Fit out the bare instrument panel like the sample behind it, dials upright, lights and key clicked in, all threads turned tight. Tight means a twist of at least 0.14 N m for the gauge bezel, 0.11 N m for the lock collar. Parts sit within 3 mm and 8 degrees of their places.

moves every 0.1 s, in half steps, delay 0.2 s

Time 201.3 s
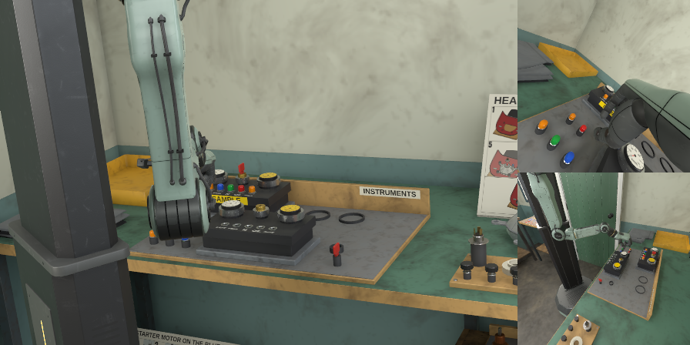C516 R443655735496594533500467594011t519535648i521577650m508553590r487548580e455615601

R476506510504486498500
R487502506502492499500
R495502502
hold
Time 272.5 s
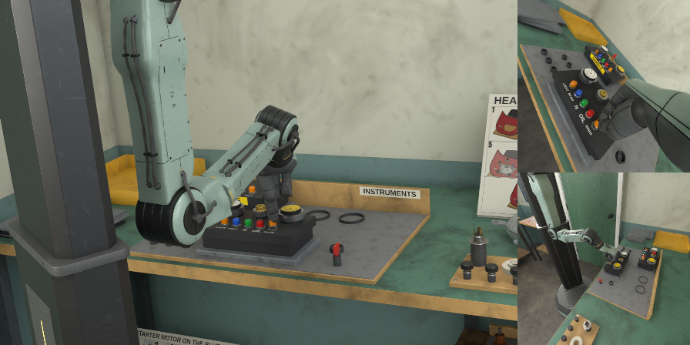C516 R493656695500600502495498600000t518553646i522568649m508553579r487550571e452615594

R496536500
R495536498m500501499r500501498
R496538495
hold
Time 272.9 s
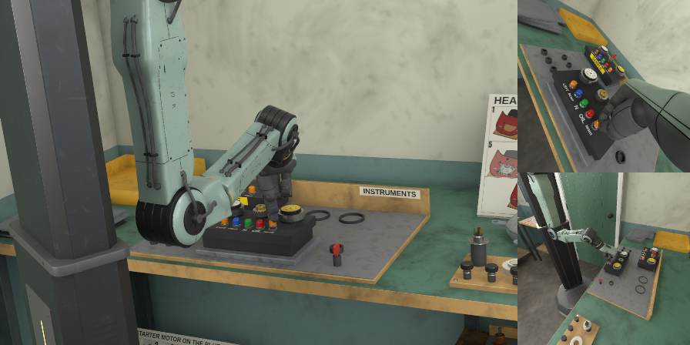C516 R493656694500600502495498600000t518554646i522569649m508554577r487551568e452615594

R494538496
R493538494
hold
hold
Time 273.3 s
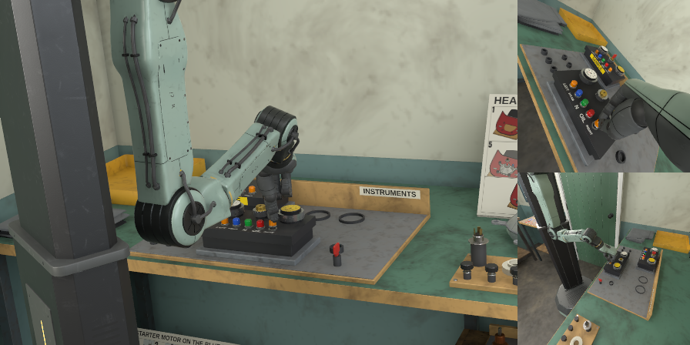C516 R493656694501600502495498600000t517555646i522569649m508555576r487551567e452615593

hold
R493540494
R492540492
R495534493
hold
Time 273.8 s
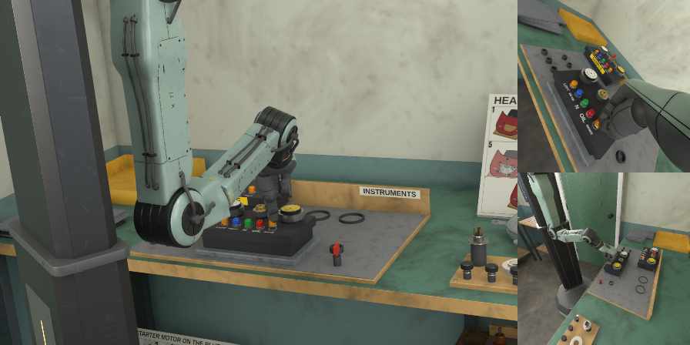C516 R492657694500600502495498600000t517554646i522568649m508555576r487551567e451615593

R492534492
hold
hold
R498516501
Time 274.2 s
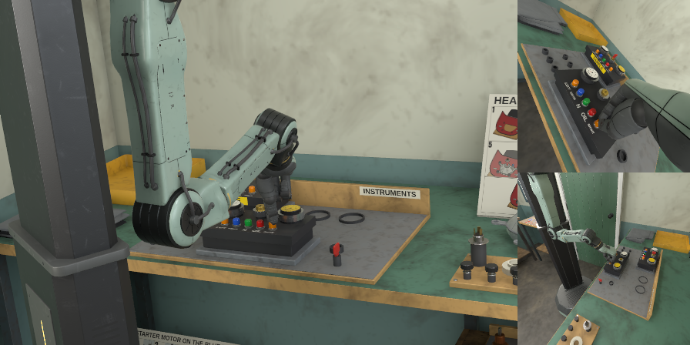C516 R492657693501600503495497600000t517554646i522569649m508555576r487551567e451615592

R501502508t503499500i501495498m500499502r500499503
R501500508t502489502i500503500m500499505r500498506
R500500504t502483502i499509501m500499507r500496509
Rt501483502i498510502m499499510r500497508
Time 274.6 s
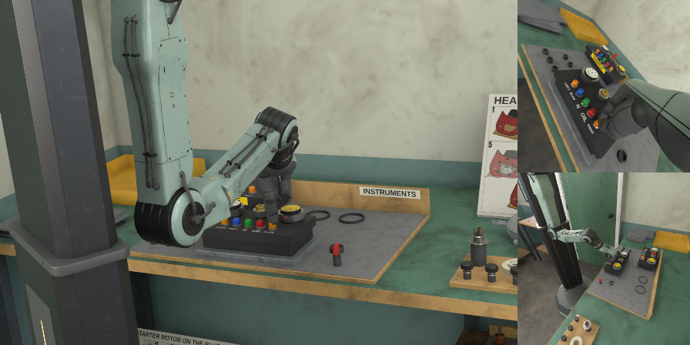C516 R493656694500600501495499600000t518550647i522568648m509554578r487550570e452615594

Rt501485501i499506501r500500507
Rt500495500m500499505r500501504
Rt500501500m500500502
Rt500504500i500498500
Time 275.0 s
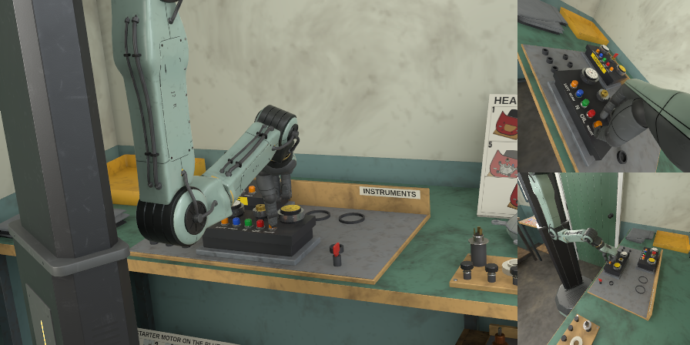C516 R492656694500600500495500600013t520533649i521577650m508552588r487548579e452615594

R500494500t500506500i500496500
R500488500t500505500i500496500m500500501
R500486500t500504500i501495500
R500486500t500504500i501495500
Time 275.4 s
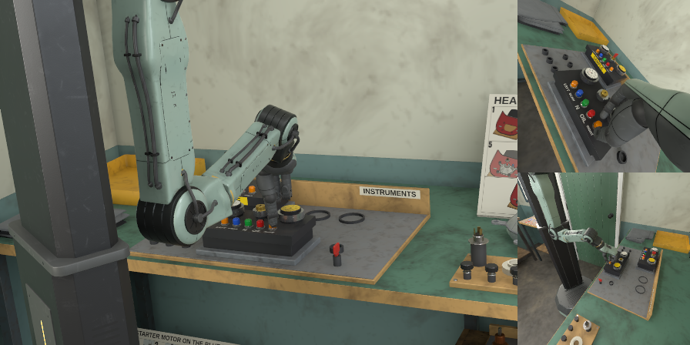C516 R492655695500600500495500600007t520538649i521575650m508552589r487548580e453615594

Rt500504500i501495500
R500496500t499504500i500495500
Rt499504500i500495500
Rt499504500i500495500
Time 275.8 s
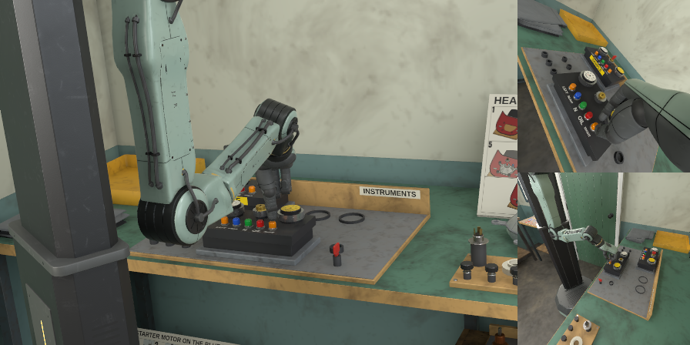C516 R492653695500600500495500600000t520542649i522569650m508552590r487548580e453615595

Rt500504500i500495500
Rt500505500i500497500
Rt501502499i501497499
R500506500t501507497i501491497m500500498r500500498
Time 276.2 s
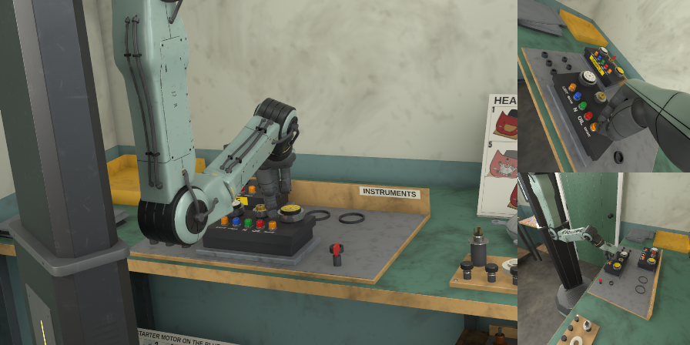C516 R492653695500600500495500600000t519547649i522564651m508552590r487548580e453615595

R500510500t501507498i501492498m500499496r500500496
R500512500t501505499i501495499
R500514500m500500496r500500496
R500518500t500505499i500497499r500501497
